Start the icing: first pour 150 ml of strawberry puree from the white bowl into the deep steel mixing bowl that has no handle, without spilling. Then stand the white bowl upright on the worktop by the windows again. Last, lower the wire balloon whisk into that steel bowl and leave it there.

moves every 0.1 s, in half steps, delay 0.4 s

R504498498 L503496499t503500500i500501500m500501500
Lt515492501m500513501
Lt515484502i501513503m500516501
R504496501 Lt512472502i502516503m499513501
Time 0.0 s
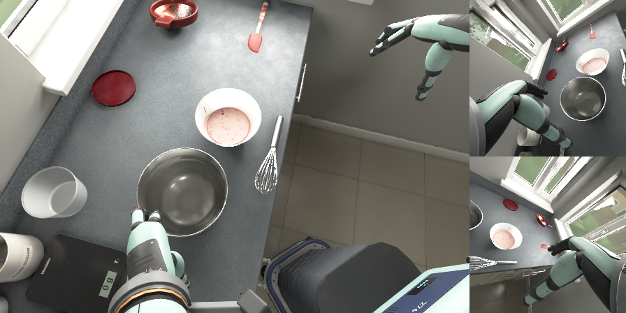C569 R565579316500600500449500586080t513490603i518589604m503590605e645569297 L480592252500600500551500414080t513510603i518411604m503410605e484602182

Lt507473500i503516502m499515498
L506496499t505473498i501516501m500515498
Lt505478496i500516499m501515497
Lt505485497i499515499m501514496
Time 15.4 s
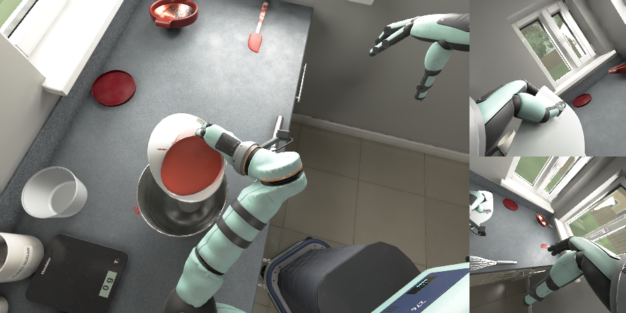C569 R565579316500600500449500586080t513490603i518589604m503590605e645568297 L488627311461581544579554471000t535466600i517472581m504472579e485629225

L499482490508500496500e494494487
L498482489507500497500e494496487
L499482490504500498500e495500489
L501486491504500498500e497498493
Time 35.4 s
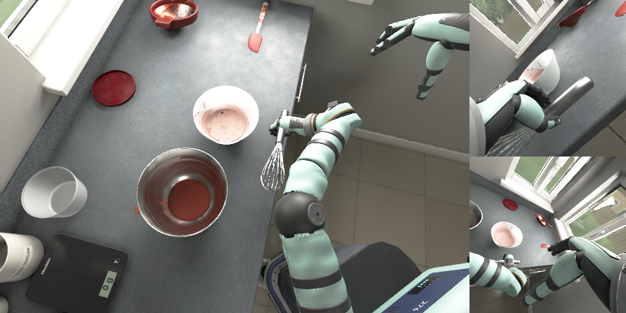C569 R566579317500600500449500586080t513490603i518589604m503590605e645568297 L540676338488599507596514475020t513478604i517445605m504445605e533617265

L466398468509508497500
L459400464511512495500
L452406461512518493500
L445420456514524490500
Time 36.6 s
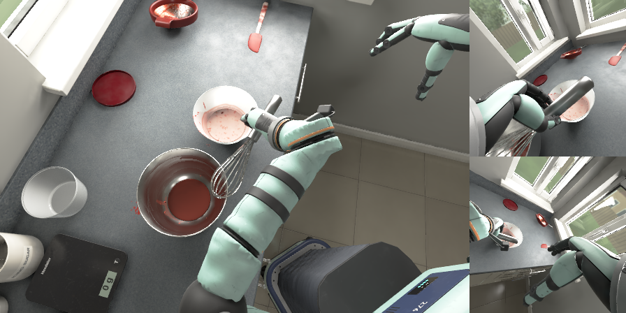C569 R565579316500600500449500586080t513490603i518589604m503590605e645568297 L516632319509595530584509446020t513478604i517445605m504445605e494599228

L459504468509522482500
L471506479507516486500
L483504486503510492500
hold
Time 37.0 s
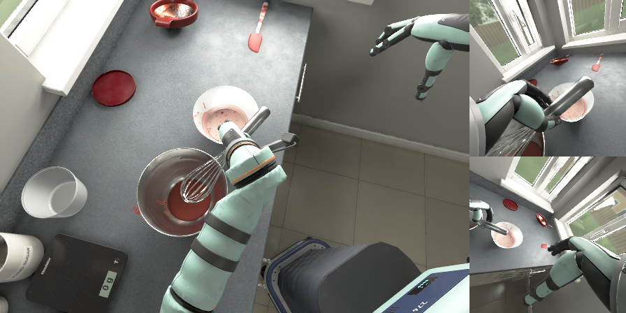C569 R565579316500600500449500586080t513490603i518589604m503590605e645568297 L505630310529590533570503429020t513478604i517445605m504445605e483607210

hold
L504496498500500500500
hold
hold
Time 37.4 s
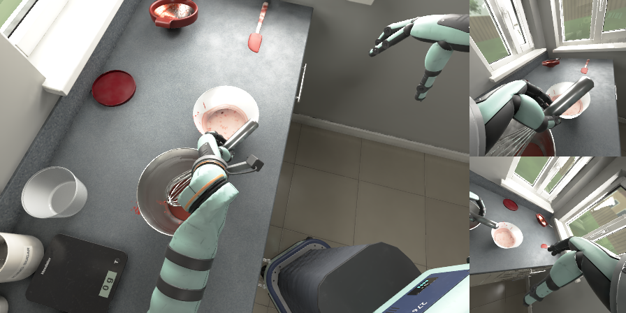C569 R565579316500600500449500586080t513490603i518589604m503590605e645568297 L498631305543584533561501420020t513478604i517445605m504445605e480612200

L496500495502504497500
L489508491504506493500
L481528482508510488500
L475546476509514482500
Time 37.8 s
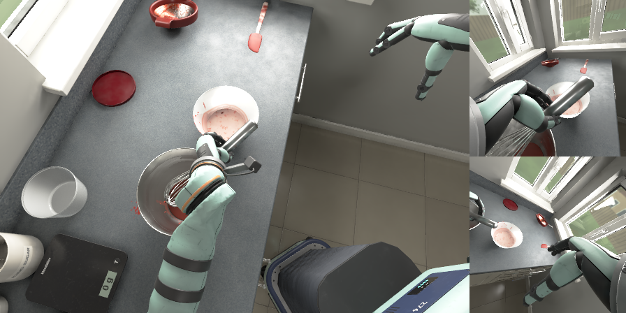C569 R565579316500600500449500586080t513490603i518589604m503590605e645568297 L498631305543584533560500420020t513478604i517445605m504445605e480612200

L474562478509510482500
L479570484510506485500
L489564491507504490500
L496552495503500495500t502472489m500511495
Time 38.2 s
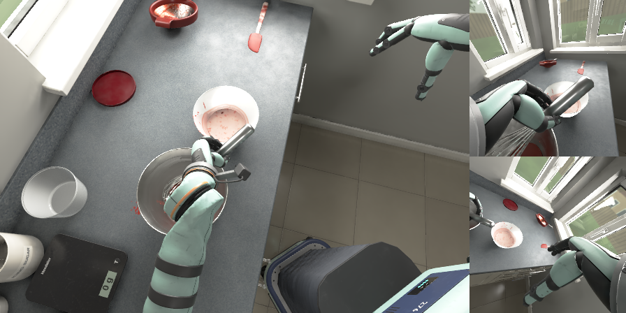C569 R565579316500600500449500586080t513490603i518589604m503590605e645568297 L495635303549580533556500417020t513478604i517445605m504445605e479615196

L501536496
L501526496
L499514497500500500500
L501506498
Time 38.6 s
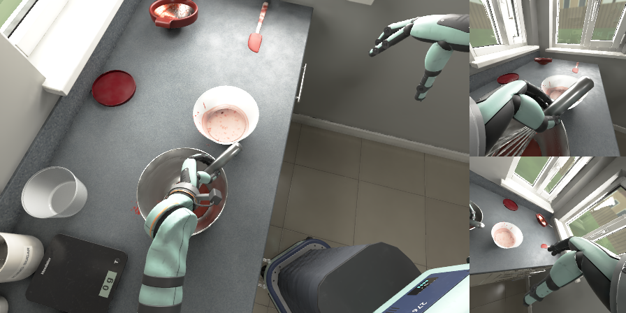C569 R565579316500600500449500586080t513490603i518589604m503590605e645568297 L490650299560572535551499414020t513478604i517445605m504445605e478624190

L503500499
hold
L504496498
hold
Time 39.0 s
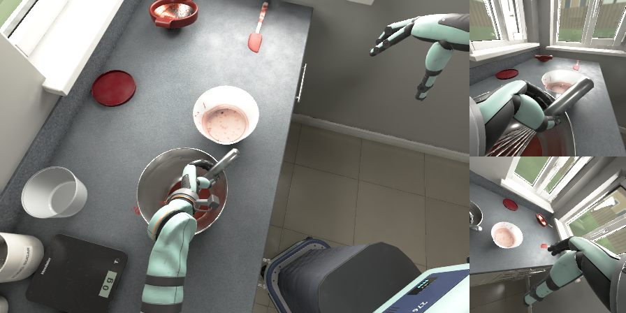C569 R565579316500600500449500586080t513490603i518589604m503590605e645568297 L490657299561571536552499414020t513478604i517445605m503445605e477627189

Lt501479493i500514495m501508497
Lt500493498i500505499m500503499
Lt500501500i500499500m500499500
Lt500501500m500499500
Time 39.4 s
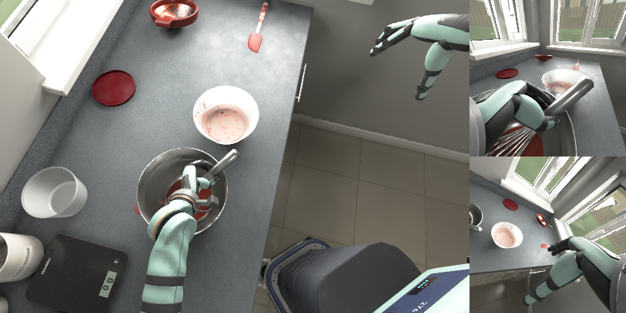C569 R565579316500600500449500586080t513490603i518589604m503590605e645568297 L490657299561571536552499414020t513478604i517445605m503445605e477627189

Lt500501500i500498500m500498500
Lt500501500i500498500m500498500
Lt500505500i500494500m500494500
Lt500508500i500491500m500491500
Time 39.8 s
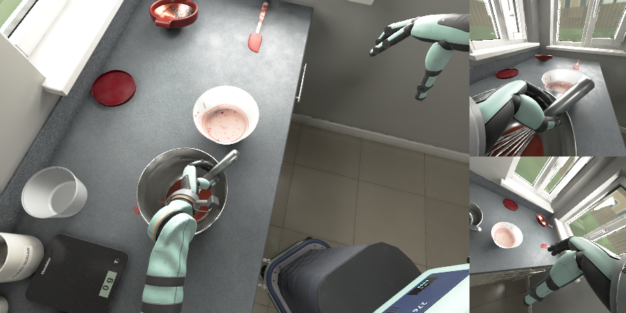C569 R565579316500600500449500586080t513490603i518589604m503590605e645568297 L490657299561571536552499414022t513480604i517445605m503445605e477627189

hold
Lt500504500
Lt500501500
hold
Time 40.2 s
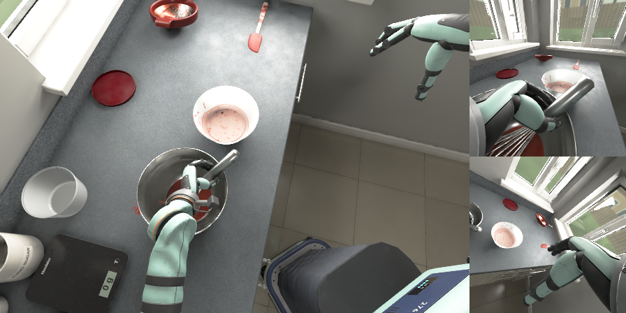C569 R565579316500600500449500586080t513490603i518589604m503590605e645568297 L490657299561571536552499414028t513482604i517441605m503441605e477627189

L503496499m501500500
L498490496
L489478491
L479462484
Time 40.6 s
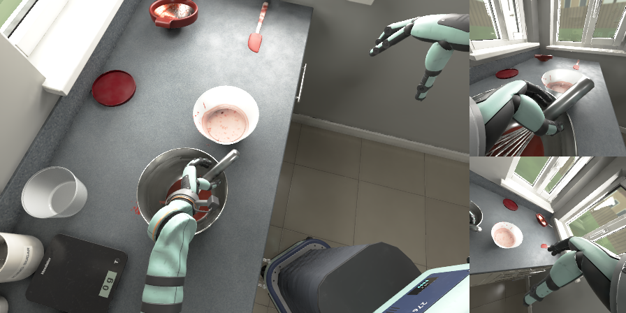C569 R565579316500600500449500586080t513490603i518589604m503590605e645568297 L490657299561571536552499414041t513488604i517434605m503434605e477627189

L470446480
L468432479
L470428480
L473428482
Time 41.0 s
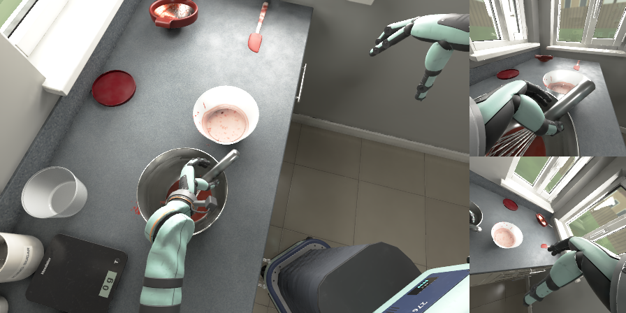C569 R565579316500600500449500586080t513490603i518589604m503590605e645568297 L488655298561571536552499414041t513488604i517434605m504434605e477626188

L479434484
L488450490
L494468494
L499482497
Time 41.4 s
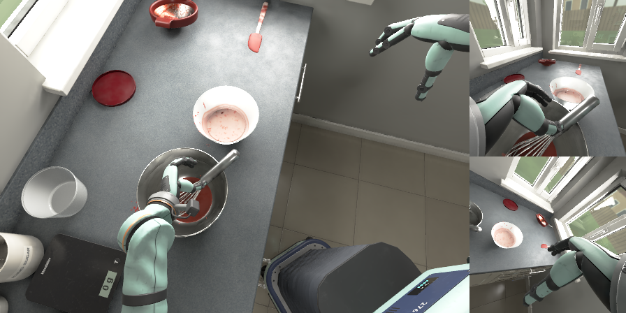C569 R565579316500600500449500586080t513490603i518589604m503590605e645568297 L481642294561571536552499414041t513488604i517434605m504434605e478622185

hold
hold
hold
hold
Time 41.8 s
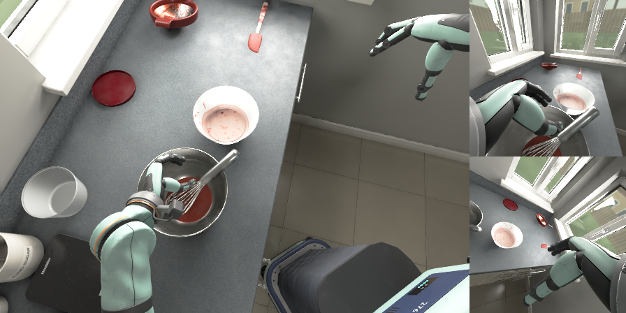C569 R565579316500600500449500586080t513490603i518589604m503590605e645568297 L477631291561571536552499414041t513488604i517434605m504434605e479619185

hold
L506496502
hold
hold
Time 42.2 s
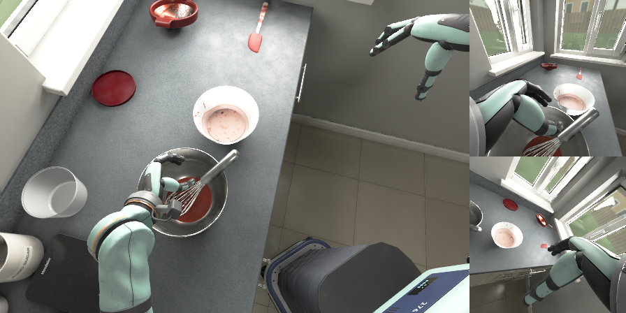C569 R565579316500600500449500586080t513490603i518589604m503590605e645568297 L477631291561571536552499414041t513488604i517434605m504434605e479619185

hold
hold
hold
hold
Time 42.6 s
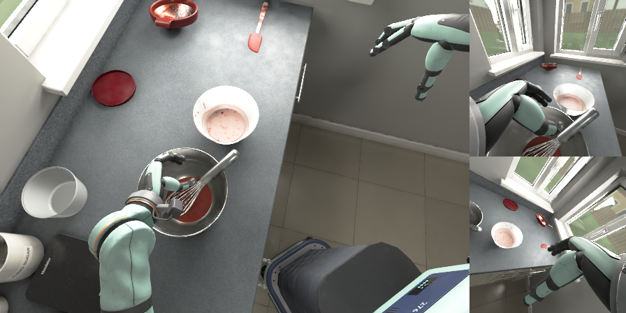C569 R565579316500600500449500586080t513490603i518589604m503590605e645568297 L477631292561571536552499414041t513488604i517434605m504434605e479619186

hold
hold
hold
hold
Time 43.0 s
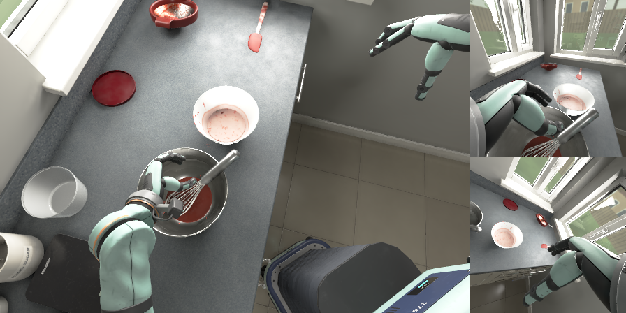C569 R565579316500600500449500586080t513490603i518589604m503590605e645568297 L477631292561571536552499414041t513488604i517434605m504434605e479619186

hold
hold
hold
hold
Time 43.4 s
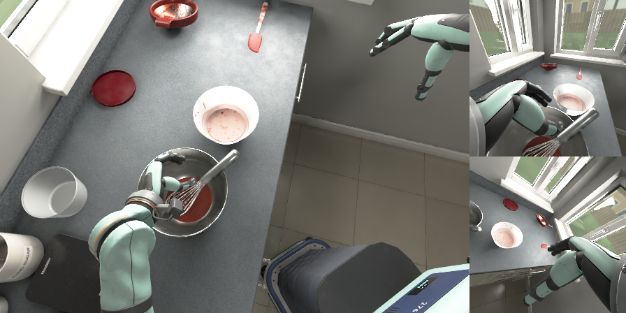C569 R565579316500600500449500586080t513490603i518589604m503590605e645568297 L477631292561571536552499414041t513488604i517434605m504434605e479619186

hold
hold
hold
hold
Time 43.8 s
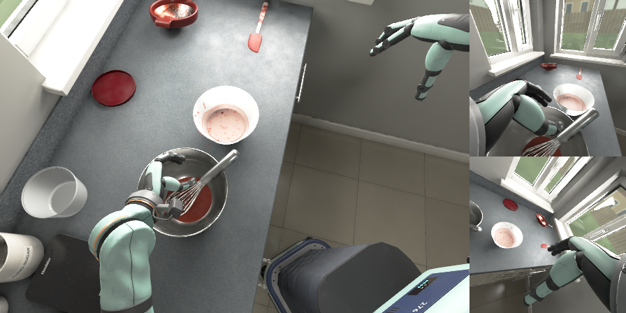C569 R565579316500600500449500586080t513490603i518589604m503590605e645568297 L477631292561571536552499414041t513488604i517434605m504434605e479619186

hold
hold
hold
hold
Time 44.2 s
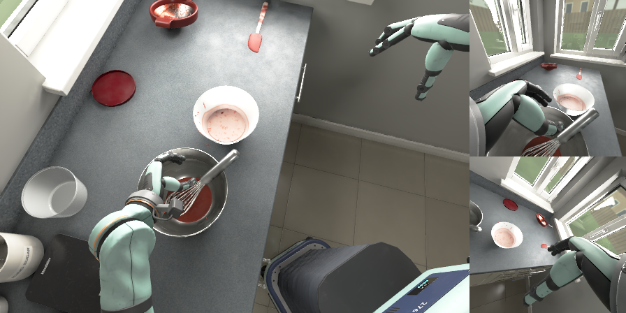C569 R565579316500600500449500586080t513490603i518589604m503590605e645568297 L477631292561571536552499414041t513488604i517434605m504434605e479619186

done
